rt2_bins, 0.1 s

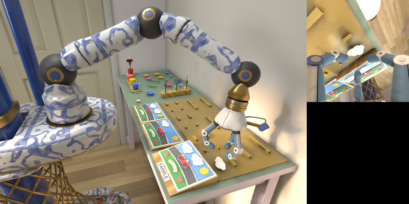R 524 -274 58, -22 -8 -97, -89 -39 23, 46, tips 0 -31 133, 27 16 132, -26 15 133. Base. Camera 191 -660 470, 25 86 -44, 96 -29 -3

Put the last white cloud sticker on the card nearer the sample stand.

0 127 127 127 125 128 121 172 128 128 128 128 128 128 128 128 128 128 128 128
